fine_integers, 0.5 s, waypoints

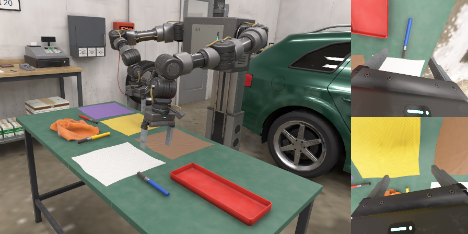R 413 -252 940, 0 0 -100, -18 98 0, 110. L 698 274 977, 14 0 -99, 99 -3 14, 107. Base. Camera 1303 981 1389, -67 -68 -31, -72 69 5
41253,-25214,94044,2869,-31278,-54,11000,69753,27372,97700,21859,21125,1515,10746,0,0,0

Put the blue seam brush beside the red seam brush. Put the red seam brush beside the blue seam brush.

43545,-30603,94745,6894,-30632,-51,9400,69737,27317,97675,21866,21114,1523,4575,2,0,-4
